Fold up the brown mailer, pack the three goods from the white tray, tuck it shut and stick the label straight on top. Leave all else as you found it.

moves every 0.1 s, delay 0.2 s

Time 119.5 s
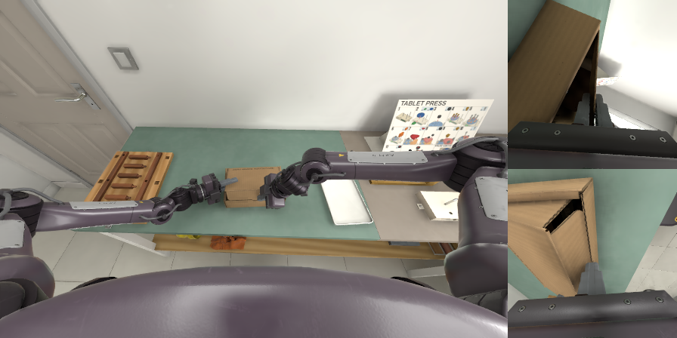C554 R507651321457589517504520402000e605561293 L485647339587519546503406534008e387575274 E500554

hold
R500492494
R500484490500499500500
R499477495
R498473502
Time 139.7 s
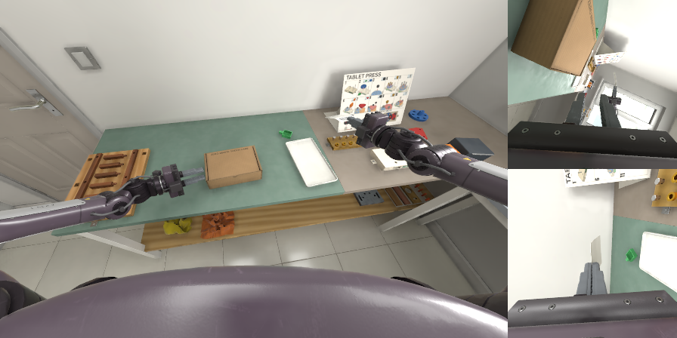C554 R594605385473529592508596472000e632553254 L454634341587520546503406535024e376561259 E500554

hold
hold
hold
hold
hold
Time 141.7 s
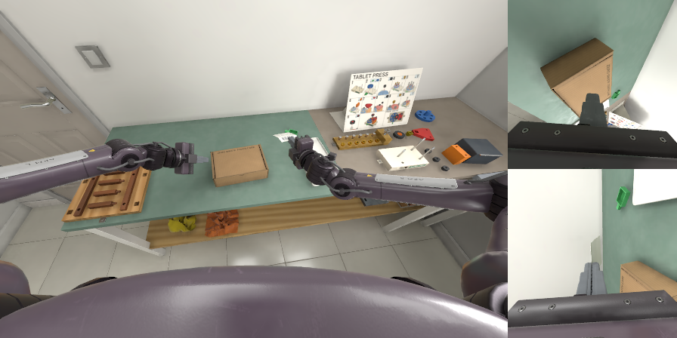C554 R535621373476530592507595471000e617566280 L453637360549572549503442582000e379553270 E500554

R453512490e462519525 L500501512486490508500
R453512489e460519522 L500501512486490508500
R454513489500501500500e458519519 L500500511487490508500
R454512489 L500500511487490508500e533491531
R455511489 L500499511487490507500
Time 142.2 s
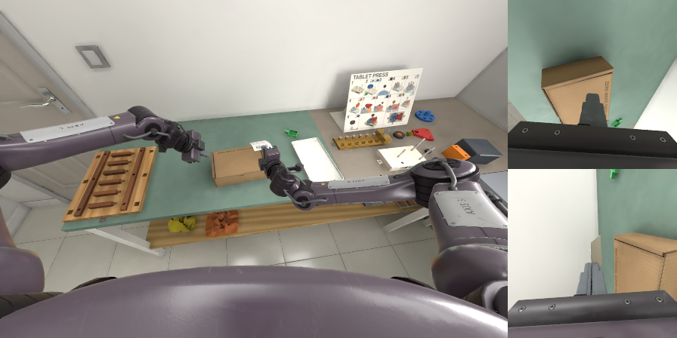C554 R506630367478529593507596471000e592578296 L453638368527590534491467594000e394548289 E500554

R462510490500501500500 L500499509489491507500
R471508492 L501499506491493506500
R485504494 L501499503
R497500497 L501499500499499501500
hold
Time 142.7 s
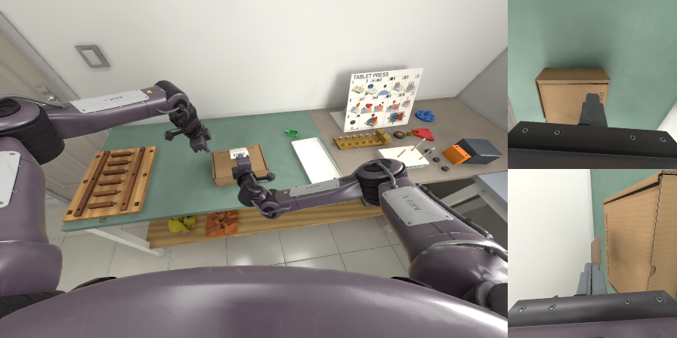C555 R485636362479530593506596471000e574585300 L453638373511598517479486597000e409546300 E500554

L501499498
R501499499
hold
R502499499
hold
R502500498
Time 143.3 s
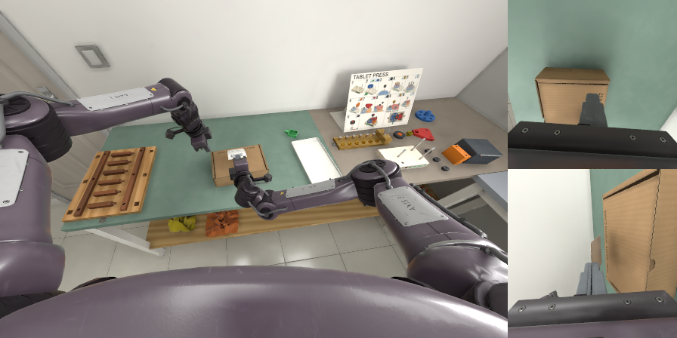C554 R485636362479530593506596471000e574585300 L452638373511598517478486597000e409546300 E500554

hold
R501499499
hold
R501504498 L507501500
R502513498 L519505504
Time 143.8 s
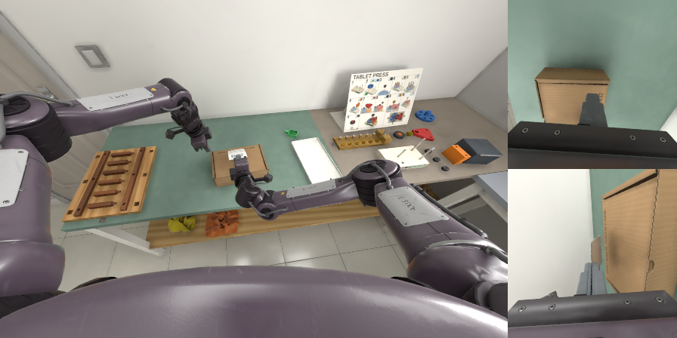C554 R486636362479530593506596471000e574585300 L452638373511598517478486597000e409546300 E500554

R502518498 L532509507
R503519497 L542512510
R503518496 L544514510
R502516496 L541516509
R501514495 L534518507500500500500
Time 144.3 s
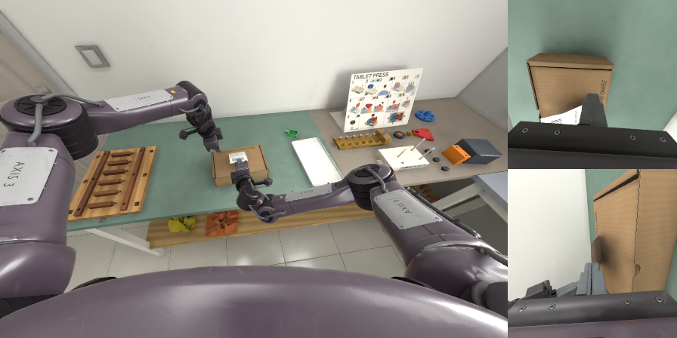C554 R486644361480530593506596471000e572589298 L468643377511598517479486597000e424551307 E500554

R500513495 L526520504
R500510496 L516518502
L506512500
L500507499
L499505498
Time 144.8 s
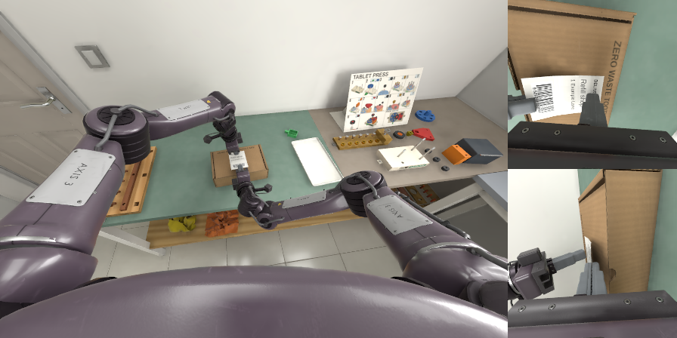C554 R486652360479529593506596471000e569592296 L482654381511598516479486597000e439558309 E500554

R500499499500500500516 L499505498
R500498499
R500496499e501496503
R500494499
R500495499
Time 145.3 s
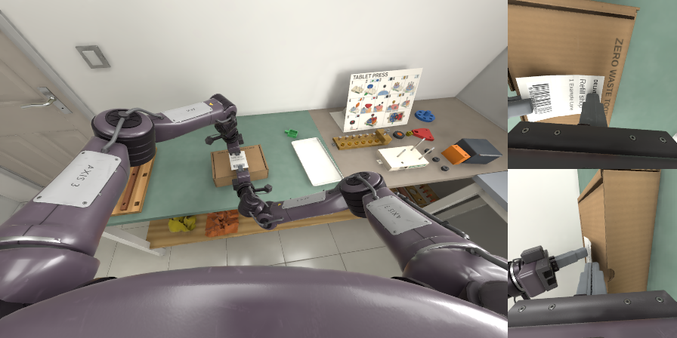C554 R486651361480529593506596471000e569591297 L482654382511598517479486597000e439559310 E500554

hold
hold
hold
hold
hold
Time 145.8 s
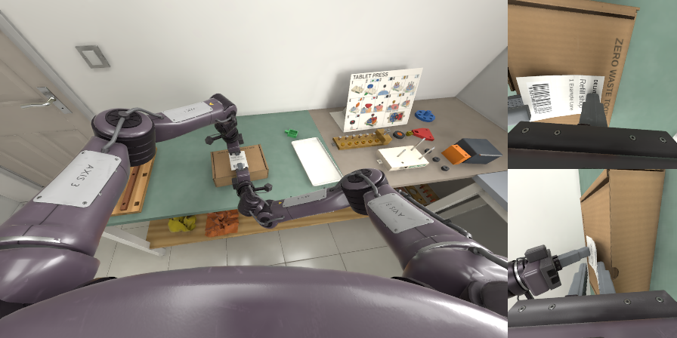C554 R486649360479529593506596471016e570591298 L482654382511598517479486597000e440559310 E500554

hold
hold
hold
R503499488496500499500
R506498478492499498540
R510495477489498497540
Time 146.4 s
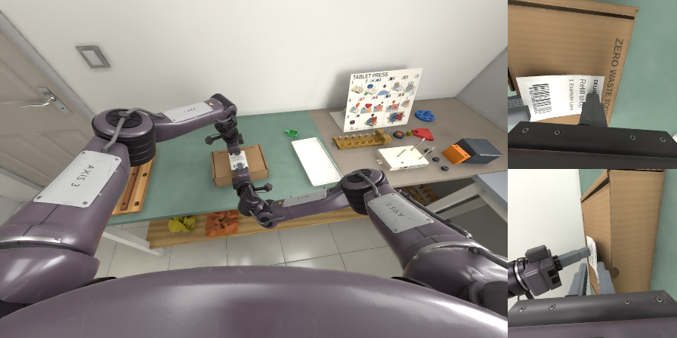C554 R487649358480532593507595469016e571590298 L482654382511598516479486597000e440558310 E500554

R513492480487496497540 L499504497
R517488486487494497540 L500498496e500496500
R522486491488493496540 L501492492
R528486497491493497529 L504493478
R532486502494494498500 L505497467
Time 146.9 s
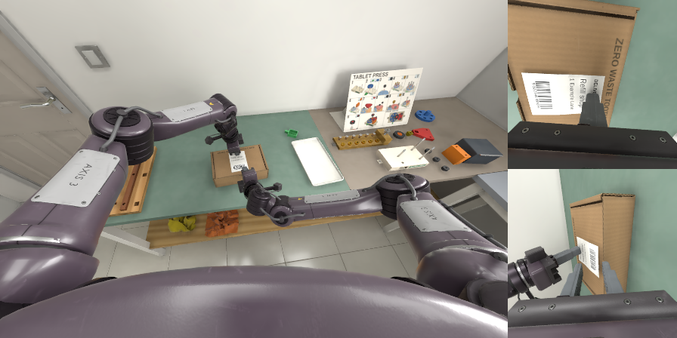C555 R495644349475554581516584449046e593588289 L482653380511598516479486597000e438556309 E500554

R533487504495495498500 L503504475
R534489505495495498500 L501508491
R532491506495495498500 L500508499
R528492505496496498500e517483492 L500502500
R516495502497497499500 L500496498
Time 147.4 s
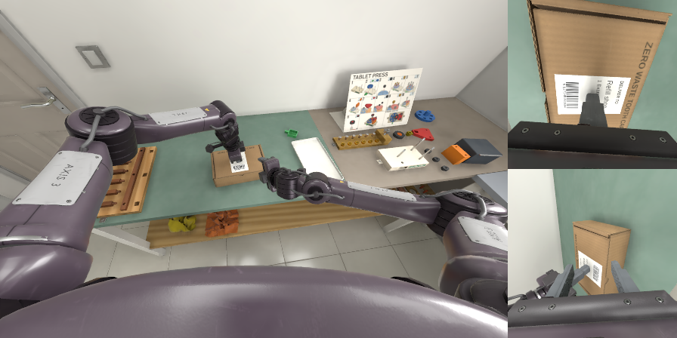C554 R512638352470562573524579443060e608585279 L484654371511598517478486597000e431557309 E500554

L501491494
L503493480500500500500
L505499468
R499499498 L504505476e495502499
L501509491e504502501
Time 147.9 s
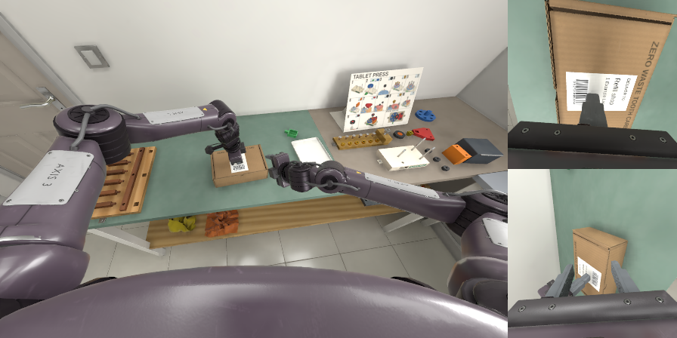C554 R517636352468565569527576441060e613579276 L486652363510598516479486597000e426555307 E500554

L500507499e505503501
L499502500
L499491500
L499479499500500500540
L496473498500500500540
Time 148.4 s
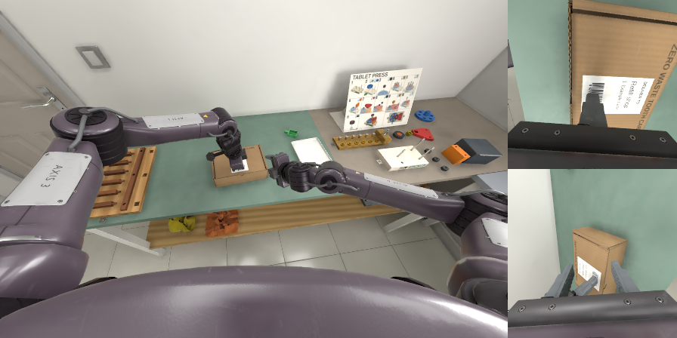C554 R517637353468564569527576441060e613580276 L486655362510598516479486597000e426556308 E500554

L491474497500500500540
L485479495500500500540
L477482493500500500540
L467483491500500500534
L460483490
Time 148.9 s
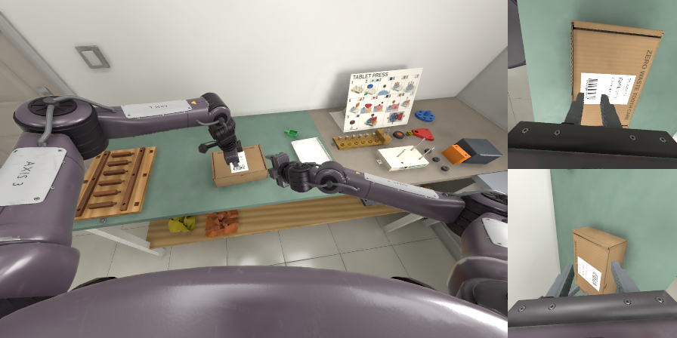C554 R517637353468564569527576441060e613580276 L479641360510598516479486597040e417549305 E500554

L458483489e468489482
L459483489e469490480
L465486490e477492483
L474490492
L487494496
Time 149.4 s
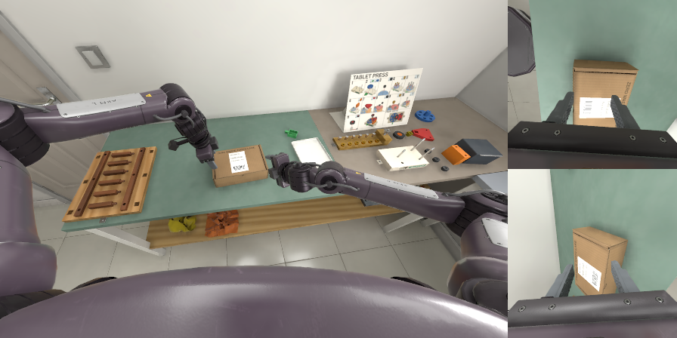C554 R518636353468564569527576441060e614580276 L458632355510598516478486597060e400543294 E500554

L497498499500500500500
L501499499
hold
hold
hold
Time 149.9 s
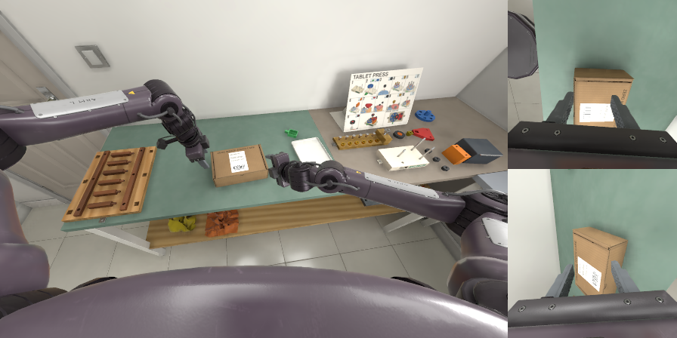C554 R518636353468565569527576441060e614579276 L455630354510598516479486597060e397542292 E500554

R499499499
hold
R499500499
hold
hold
hold
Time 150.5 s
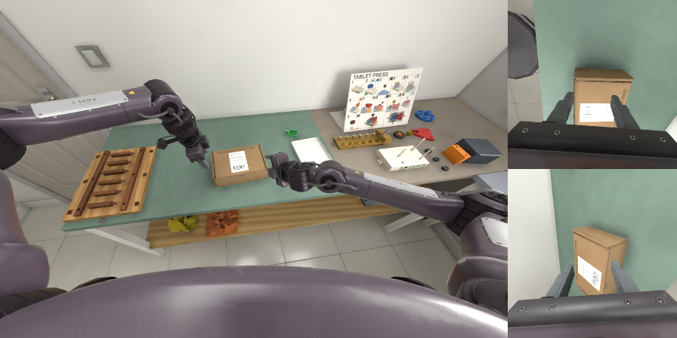C554 R517636353468565569527576441060e613580276 L455630354510598516479486597060e397542292 E500554

hold
hold
hold
hold
hold
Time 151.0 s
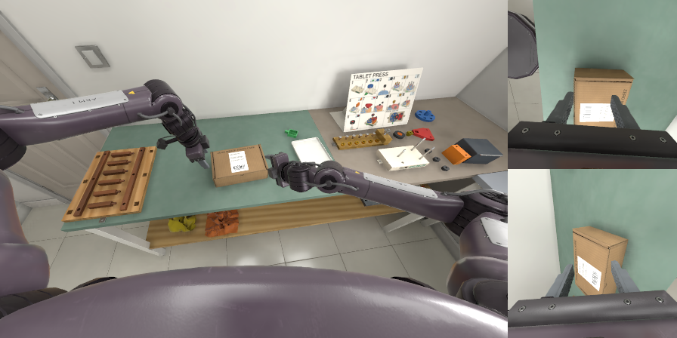C554 R517636353468564569527576441060e613580276 L455630354510598516479486597060e397542292 E500554

hold
hold
hold
hold
hold
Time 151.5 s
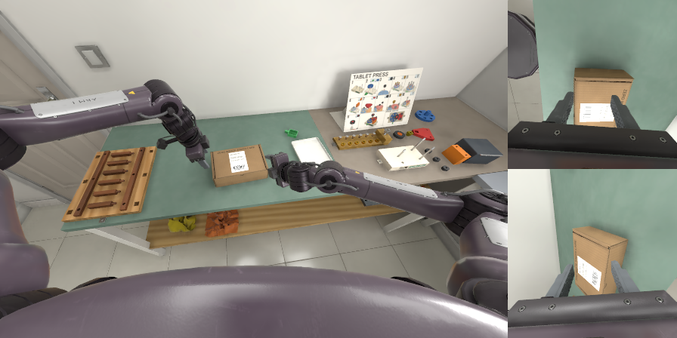C554 R517636353468565569527576441060e613580276 L455630354510598516479486597060e397542292 E500554

done
